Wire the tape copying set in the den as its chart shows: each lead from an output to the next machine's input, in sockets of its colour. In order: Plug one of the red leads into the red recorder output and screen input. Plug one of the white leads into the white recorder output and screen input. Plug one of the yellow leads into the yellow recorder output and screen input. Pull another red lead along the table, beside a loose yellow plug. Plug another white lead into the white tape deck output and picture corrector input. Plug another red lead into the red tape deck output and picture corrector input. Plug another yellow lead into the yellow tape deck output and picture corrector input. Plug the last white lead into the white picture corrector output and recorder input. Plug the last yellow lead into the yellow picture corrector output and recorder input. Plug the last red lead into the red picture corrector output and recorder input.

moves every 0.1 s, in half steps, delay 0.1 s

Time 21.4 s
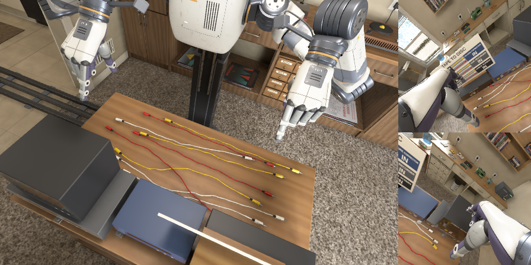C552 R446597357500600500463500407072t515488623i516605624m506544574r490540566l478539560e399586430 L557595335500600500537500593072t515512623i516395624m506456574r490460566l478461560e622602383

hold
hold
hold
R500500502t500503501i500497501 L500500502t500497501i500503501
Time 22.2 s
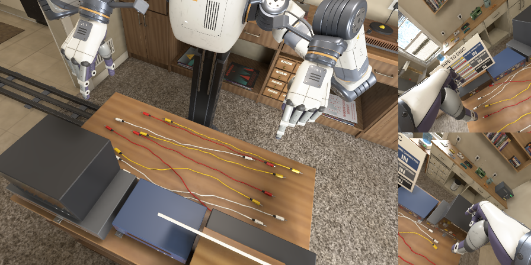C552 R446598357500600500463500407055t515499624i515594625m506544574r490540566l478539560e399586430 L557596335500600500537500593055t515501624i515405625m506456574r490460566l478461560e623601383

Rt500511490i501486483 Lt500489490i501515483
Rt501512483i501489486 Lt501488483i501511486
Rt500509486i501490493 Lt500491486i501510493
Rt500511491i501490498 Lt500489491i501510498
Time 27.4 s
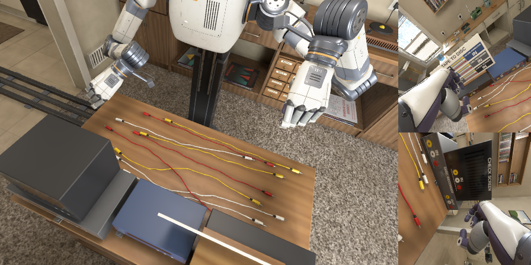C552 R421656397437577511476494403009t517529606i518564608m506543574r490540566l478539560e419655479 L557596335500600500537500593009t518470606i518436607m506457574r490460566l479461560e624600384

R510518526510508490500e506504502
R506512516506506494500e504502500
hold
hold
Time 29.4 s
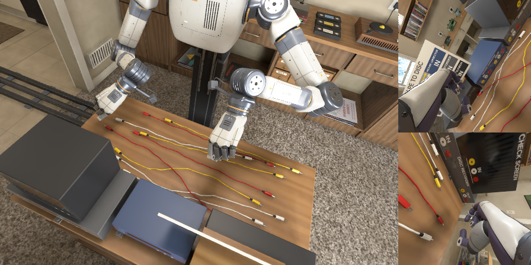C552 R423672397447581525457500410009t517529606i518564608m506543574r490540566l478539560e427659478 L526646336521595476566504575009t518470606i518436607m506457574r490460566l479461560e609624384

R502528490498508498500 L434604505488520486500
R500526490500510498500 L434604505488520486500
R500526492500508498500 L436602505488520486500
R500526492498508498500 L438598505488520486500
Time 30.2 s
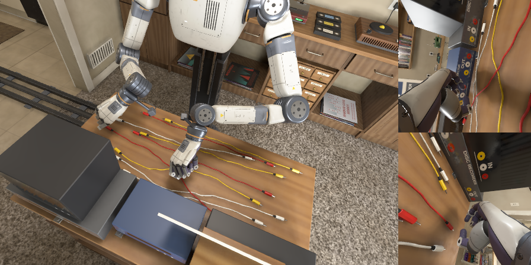C552 R424682393452583529448500415009t517529606i518564608m506543574r490540566l478539560e432661476 L504680337530585457582500557009t518470606i518436607m506457574r490460566l479461560e591639386

L494510500
L500502500500500500500
R500500500
hold
hold
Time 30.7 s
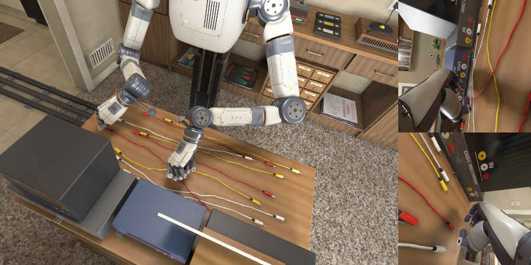C552 R424682393453583529448500415009t517529606i518564608m506543574r490540566l478539560e432661476 L503682337530585456582500557009t518470606i518436607m506457574r490460566l479461560e591639387

R500522500500498500500 L498520504500502500500
R500542502500494502500 L496542508500506500500
R500556504 L496558510
R500554502498496500500e496502518 L496556506500504500500
R502544500 L498544504
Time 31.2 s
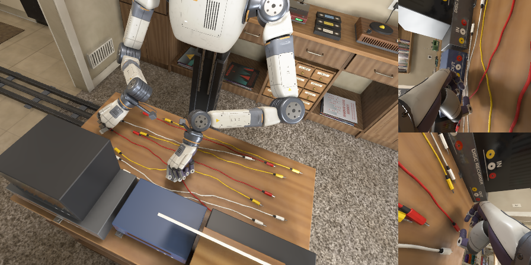C552 R424690394451582528450500413009t517529606i518564608m506543574r490540566l478539560e432661479 L503690338529585456584500555009t518470606i518436607m506457574r490460566l479461560e590642389

R500530500 L498532502
R500514500 L500514500
R500506500
hold
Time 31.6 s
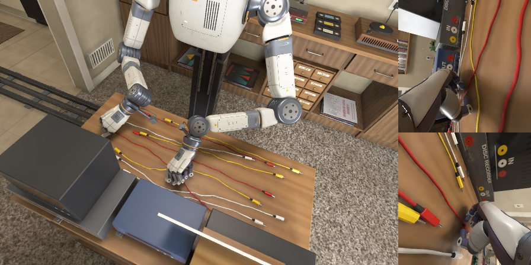C552 R424695394451583527450499413009t517529606i518564608m506543574r490540566l478539560e432661480 L502695339528585455584500554009t518470606i518436607m506457574r490460566l479461560e590643390

hold
Rt500505500i500495500 Lt500495500i501504500
hold
Li500504500
Ri501495500 L500502500i500504500
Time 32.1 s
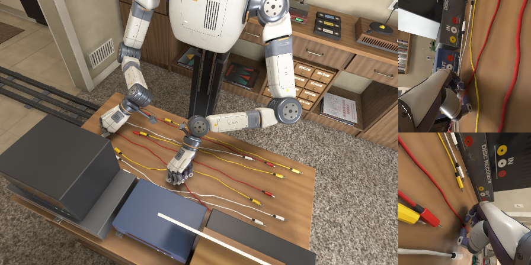C552 R424695393451583527450499413004t517533606i518561607m506543574r490540566l478539560e432661480 L502695339528585455584500554004t518467606i519439607m506457574r490460566l479461560e590643390

Lt500499500i500504500
Rt500501500i500496500 Lt500499500i501504500
Rt501500499i500498499 Lt500498500i501504500
Rt501506496i501494496m500500498r500500498l501500498 Lt500497501i500504501
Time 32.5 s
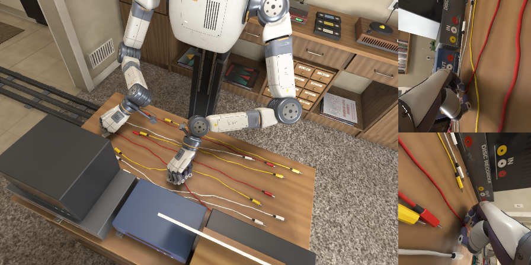C552 R424695393451583527450499413001t517534606i518558608m506543574r490540566l478539560e432661480 L502695339528585455584500554000t518465606i519443607m506457574r490460566l479461560e590644390

Rt502512493i502489493m500500497r500500497l501500497 Lt500497500i500504501
Rt502513493i503488493m500500497 Lt500497500i500504500
Rt502514493i503486493m500500497r500500497l501500497 Lt500496500i500505500
Rm500500497r500500497 Li501505499
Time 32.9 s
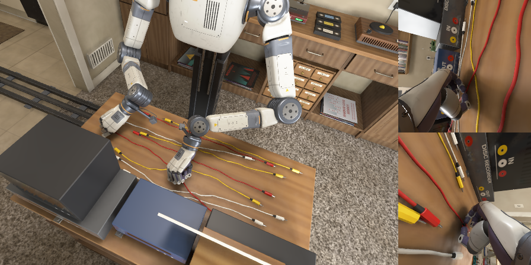C552 R424695394451583527450499413001t517535605i519558607m506543571r490540564l479539557e432661480 L502695339528585455584500554000t517463607i519447608m506457574r490460566l479461560e590644390

Rm500500497l501500498 Lt500495500
Rt502515492m500500497r500500497l500500498 Lt500499499i500501499
Lt501493496i501507496m500500499r500500498l500500498
Rm500500497r500501497l500500498 Lt501487492i502512492m500500497r500500497
Lt502483489i503515489l501500497
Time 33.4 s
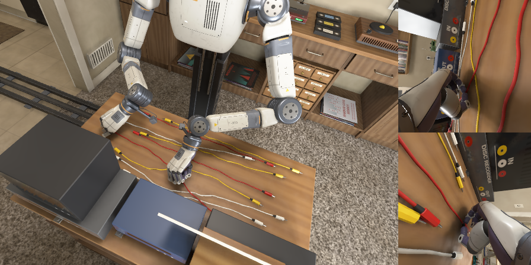C552 R424695393451583527450499413001t518535606i518557607m506543567r490540560l479539554e432661480 L502695339528585455584500554000t517461607i519448608m506457574r490460566l479461560e590643390

Ri503486492m500500497r500501498l500501498 Li503515490m500500497r500500497l501499497
Lm500500497r500500497
Lm500500497r500500497l501500498
Rm500501499r499501499l500501499 Lm500500497r500500497l500500498
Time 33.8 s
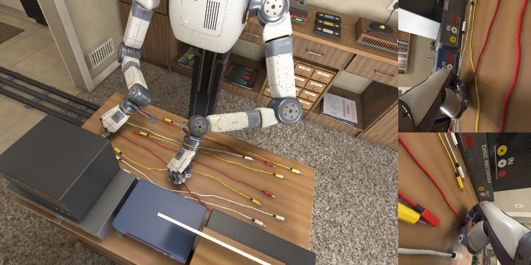C552 R424695393451583527450499413001t518535606i518557607m506543564r490541557l479540552e432661480 L502695339528585455584500554000t518461607i520449608m506457569r490460561l479460555e590643390

Lm500500497l500500498
R500496502 L500496500m500500497r500499497l500500498
R500478502m500501500r500502499l500501499 L498482502m500500497l500499498
R500462500t501513493i502488493 L496468504m500500497r500499498l500499498
R498450500500498500500t501508495i502492495m500501499 L494458506t501488493i502511493r499499498l500499498
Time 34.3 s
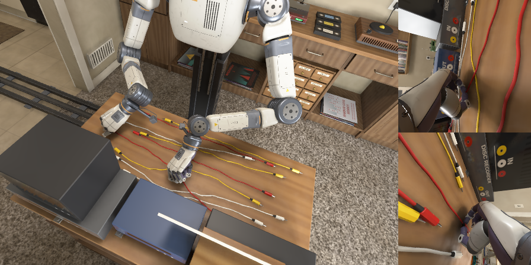C552 R424693394451583527451500413001t518535606i518557608m506545563r490542556l478541551e432661480 L502694339529585456584500554000t518461607i519449608m506456565r490459558l479460553e590643390

R496450502502496502500t500506497i500494497 L494456508t500492496i501507496m500499498e498486486
R492452504502494502500i498494496 L490454510r499499499l500499499
R486454504502490502500 L486452514t501492495m500499499r500498499
R480454508502486502500t501506497 L484444518
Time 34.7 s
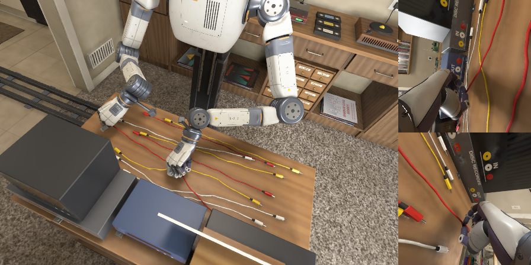C552 R423683394450582526453500412001t517535606i518557608m506546562r490543556l478542550e429660479 L501684341528585455584500554000t518461607i519449608m507456563r490458556l478458551e590641387

R476454512502482502500 L482440522
R474456514502478502500 L480438526
R474460512502478502500 L480444524
R478466510502482502500 L482450520
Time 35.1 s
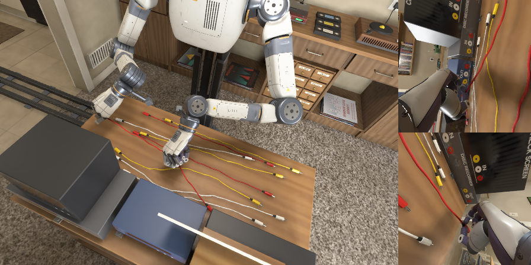C552 R418674396446581521465500406002t517535606i518557608m506546562r490543556l478542550e421656483 L497673345528585455584500554000t518461607i519449608m507455562r490457556l478458551e586640385

R484476508502488502500 L488466514
R492488504500494502500
L500496502
hold
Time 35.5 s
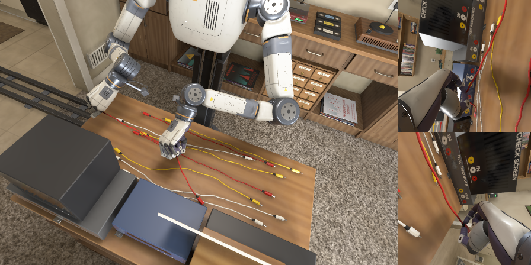C552 R415670397443580517472501404002t517535606i518557608m506546562r490543556l478542550e418655485 L495667348528585455584500554000t518461607i519449608m507455562r490457556l478458551e584639384

hold
R500500500 L500500500
hold
hold
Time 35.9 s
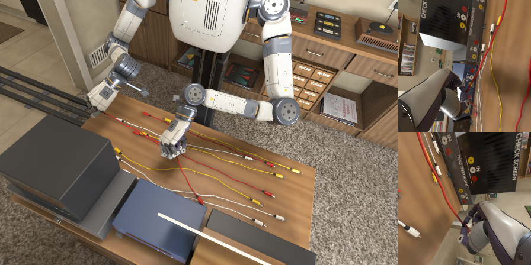C552 R415670397443580517472500404002t517535606i518557608m506546562r490543556l478542550e418655485 L496667348528585455584500554000t518461607i519449608m507455562r490457556l478458551e584639384

hold
hold
hold
hold
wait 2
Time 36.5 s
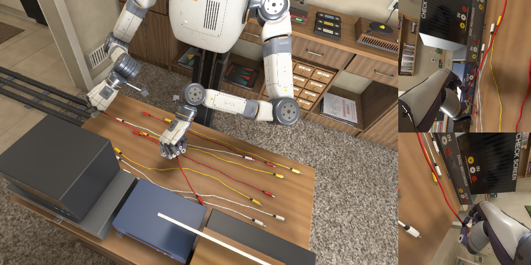C552 R415670397443580517472500404002t517535606i518557608m506546562r490543556l478542550e418655485 L495667348528585455584500554000t518461607i519449608m507455562r490457556l478458551e584639384

hold
hold
hold
hold
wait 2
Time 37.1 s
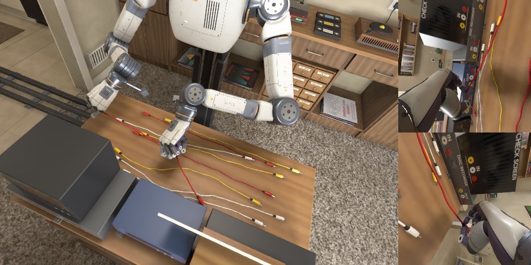C552 R415670397443580517472500404002t517535606i518557608m506546562r490543556l478542550e418655485 L495667348528585455584500554000t518461607i519449608m507455562r490457556l478458551e584639384

hold
hold
R484498502500496500500e480488512 L488496516500502500500
R466498507500490498500 L479494534
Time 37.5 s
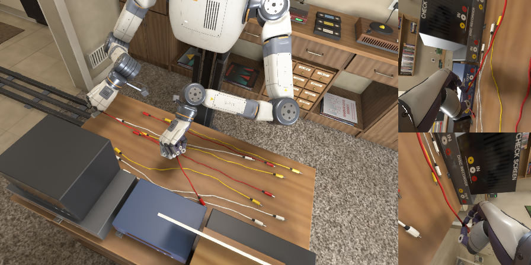C552 R415670397443580517472500404002t517535606i518557608m506546562r490543556l478542550e418655485 L495667348528585455584500554000t518461607i519449608m507455562r490457556l478458551e584639384

R452496509500488498500 L469490549e468508499
R450496511500486498500 L467490551500502498500
R450496509500486498500 L465488549500504500500
R450496509500486498500 L467492551500504500500
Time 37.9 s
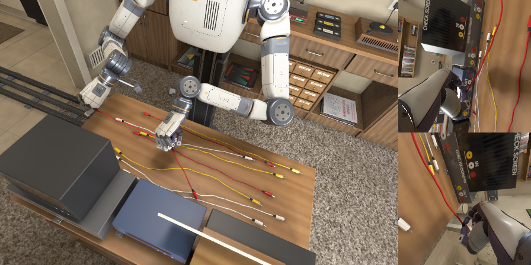C552 R407669399443581513480501402002t517535606i518557608m506546562r490543556l478542550e410649492 L490665357528585455585500552000t518461607i519449608m507455562r490457556l478458551e577641384

R450498507498488498500 L467498551
R452502507498490500500 L467510551500502498500
R458504505498492500500 L471532543
R466506503 L477554534
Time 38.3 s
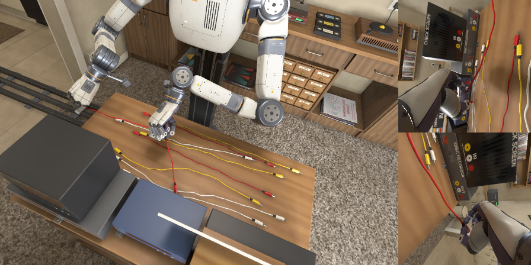C552 R397669400442581508488500401002t517535606i518557608m506546562r490543556l478542550e404643499 L483666366527585454586500551000t518461607i519449608m507455562r490457556l478458551e570645387

R472508501 L481566528
R476508500 L480568526
R482508500 L482566524
R486508498 L486564520e496514520
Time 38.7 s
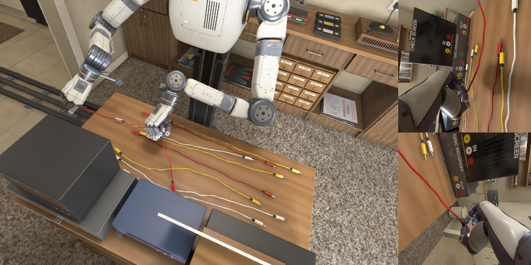C552 R392671400442582507489500401002t517535606i518557608m506546562r490543556l478542550e403641501 L479678372528585454586499551000t518461607i519449608m507455562r490457556l478458551e567649393

R490508496 L490562514e500512516
R494506494 L492560510e502512516
R496506494 L494556508e500512516
R498504496 L496544506
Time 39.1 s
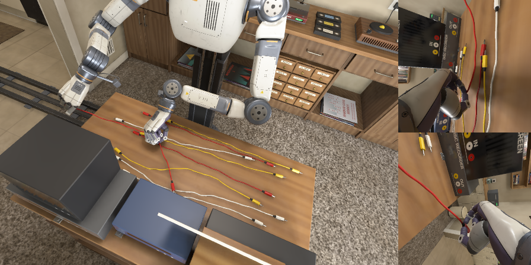C552 R390672399442582507489500401002t517535606i518557608m506546562r490543556l478542550e403641500 L477690375528585454586499551000t518461607i519449608m507455562r490457556l478458551e567652396

L498528504
hold
Lt501491495i502508495
Lt501489494i502510494
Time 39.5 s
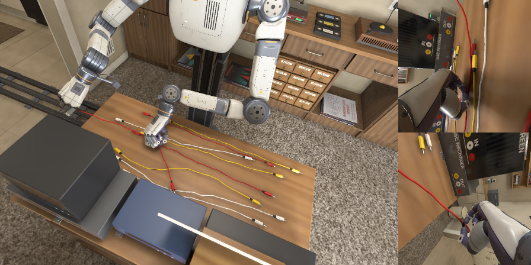C552 R390672399442581507489500401002t517535606i518557608m506546562r490543556l478542550e403641500 L477694375527585454586500551000t518461607i519449608m507455562r490457556l478458551e567652397

Lt501487493i502511493
Lt502486492i503512492
Lt502485490i503513490
Lt502483489i503514489
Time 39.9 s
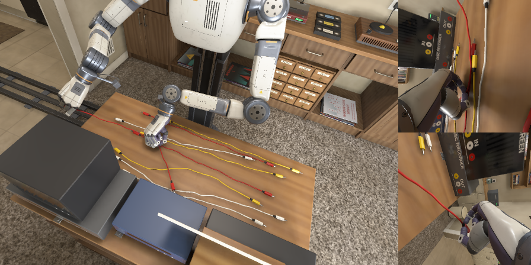C552 R390672399442581506489500401002t517535606i518557608m506546562r490543556l478542550e403641500 L477694375527585454586500551000t518461607i519449608m507455562r490457556l478458551e567652397

hold
Rt500505498i501493496m500500501 L498502502i503514490
L494498512
L492494522
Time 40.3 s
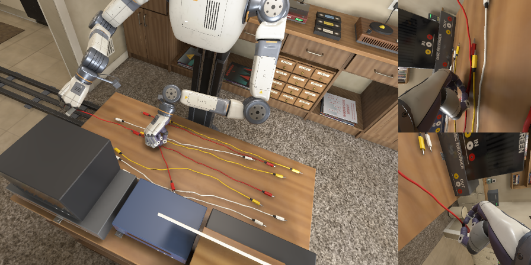C552 R390672399442581506489500401002t517534606i518557608m506545562r490543556l478542550e403641500 L477694375527585454586500551000t518461607i519449608m507455562r490457556l478458551e567652397

L491494528
L491494528t502485491i503513491
L491498528t501490494i502509494
L490500526t501492495i502507495
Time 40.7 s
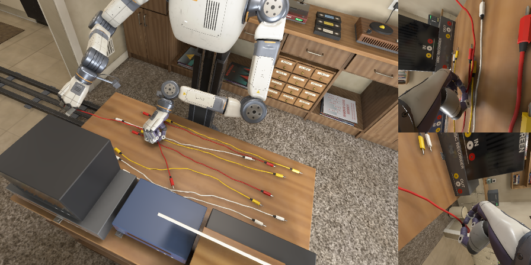C552 R390672399442582507489500401002t517534606i518557608m506546563r490543556l478542550e403641500 L475693381527585454586499551000t518461607i519449608m507455562r490457556l478458551e564654399

L494502516
Li502507495
hold
L500500500
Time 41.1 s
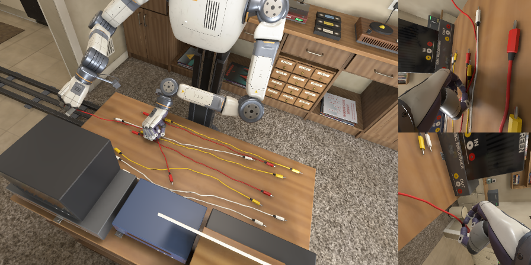C552 R390672399442582507489500401002t517534606i518557608m506546563r490543556l478542550e403641500 L474693383527585454586499551000t518461607i519449608m507455562r490457556l478458551e563654400

hold
hold
Lt501493496i501506496m500500501r500500501l500500501
Lt500500498i500498499m500500504r500501502
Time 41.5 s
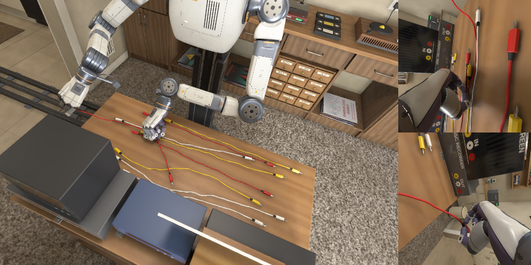C552 R390672399442582507489500401002t517534606i518557608m506546563r490543556l478542550e403641500 L474693383527585454586499551000t518461607i519449608m507455562r490457556l478458551e563654400

Lt500507499i499490500m500501509r500502505l501501504
Lt500510501i498487500m500501506r500502508l501502505
Lt500510502i498488501r500502507
Lt500505500i499494500m500500502
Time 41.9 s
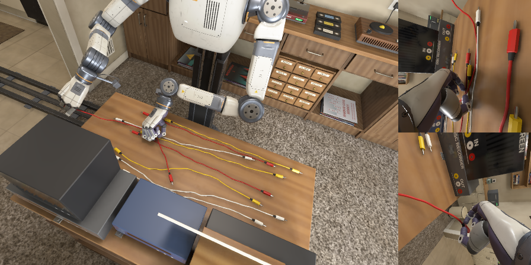C552 R390672399442582507489500401002t517534606i518557608m506546563r490543556l478542550e403641500 L474693383527585454586499551008t518470607i518436608m507456570r490459564l479460556e563654400

Lt500501499i500499500m500500505r500500502l500500502
hold
Lr500500501l500500502
L500498500
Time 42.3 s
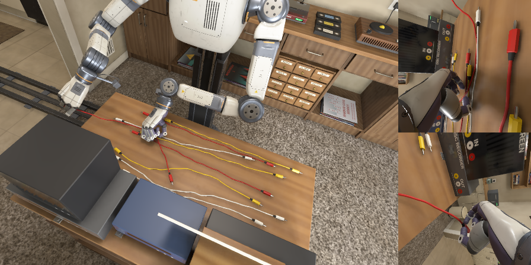C552 R390672399442582507489500401002t517534606i518557608m506546563r490543556l478542550e403641500 L474693383527585454586499551010t517471606i518435608m507457574r490460566l478460558e563654400

L500496500
L500494500l500501501
L500482500
L500462500
L506448488500502500500
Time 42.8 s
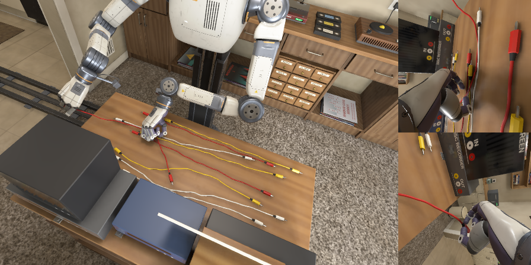C552 R390672399442582507489500401002t517534606i518557608m506546563r490543556l478542550e403641500 L474691383527585454586499551010t518471606i518435608m507456575r490460566l478461559e563654400

L513448466498504500500l501500500e515480468
L527462437498506500500e535472457
L538476411498508500500e553464453
L546488393498510498500e565460455
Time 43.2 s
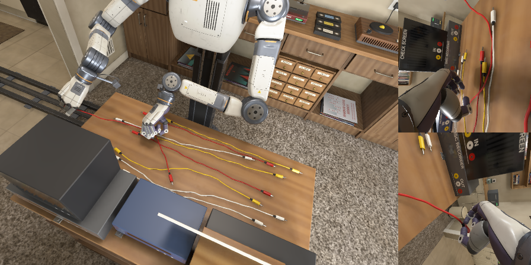C552 R390672399442582506489500401002t517534606i518557608m506546563r490543556l478542550e403641500 L476683378526584453587500549010t518471606i518435608m507456575r490460566l479461559e566651395

L550494385496510498500e567458457
L546498389498508498500
L544504397498506500500
L536508413
